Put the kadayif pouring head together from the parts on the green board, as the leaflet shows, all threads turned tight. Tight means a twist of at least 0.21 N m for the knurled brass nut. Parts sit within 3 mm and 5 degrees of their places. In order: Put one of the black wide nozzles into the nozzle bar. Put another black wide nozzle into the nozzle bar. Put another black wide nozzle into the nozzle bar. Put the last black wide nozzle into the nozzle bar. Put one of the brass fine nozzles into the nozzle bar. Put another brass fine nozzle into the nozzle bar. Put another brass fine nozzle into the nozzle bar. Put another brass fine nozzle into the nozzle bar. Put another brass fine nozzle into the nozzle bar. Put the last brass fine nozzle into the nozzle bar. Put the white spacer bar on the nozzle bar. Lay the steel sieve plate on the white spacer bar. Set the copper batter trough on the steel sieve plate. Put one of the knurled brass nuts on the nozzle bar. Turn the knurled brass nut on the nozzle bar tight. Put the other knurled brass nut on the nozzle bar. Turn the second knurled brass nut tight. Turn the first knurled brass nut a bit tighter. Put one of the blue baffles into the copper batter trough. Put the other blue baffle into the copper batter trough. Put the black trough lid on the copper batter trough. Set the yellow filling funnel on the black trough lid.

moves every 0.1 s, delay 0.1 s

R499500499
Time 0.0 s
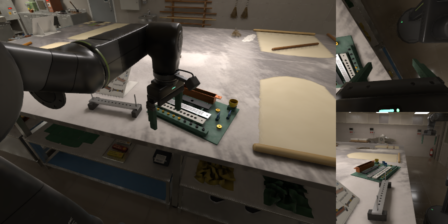C537 R501583351500600500437500422110e460510270

B502497500
B506490498
B513481496
B520471495
B525463494
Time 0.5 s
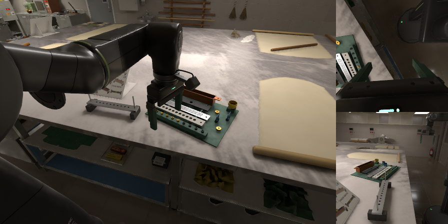C537 R500583351500600500437500422110e459510269

B529456493
R500500501 B533450492
B535446491
B536445490
B536445490
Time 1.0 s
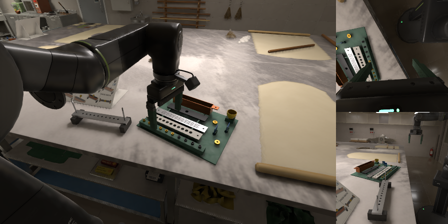C537 R500583351500600500437500422110e459510266

B535447491
B533451492
B530456493
B525463494
B519471495
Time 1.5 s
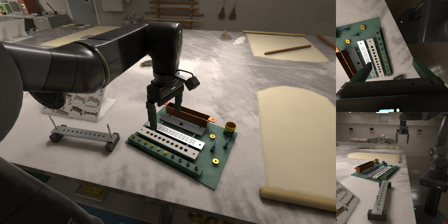C537 R500583351500600500437500422110e459510267

B513480496
B507490498
hold
hold
hold
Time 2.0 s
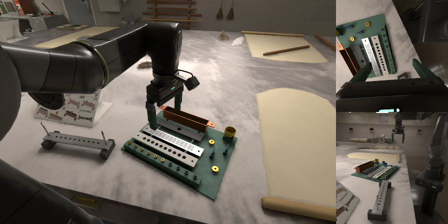C537 R500583351500600500437500422110e459510269

hold
hold
hold
R500500499500500500460
R503505498500500500460
R508511498500499500460
